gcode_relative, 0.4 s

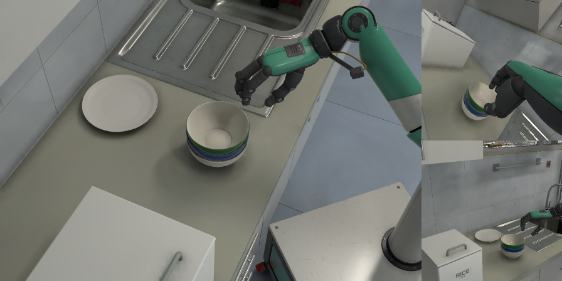R 355 -202 193, 42 -5 -91, 90 -12 42, 44, tips 21 26 153, 30 90 155, 6 90 154. Camera 769 575 1175, -22 -57 -79, -94 35 1

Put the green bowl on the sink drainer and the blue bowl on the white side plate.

G91 G1 X-13.4 Y-6.3 Z-4.2 A-0.5 B-0.6 C0.0 S44.5
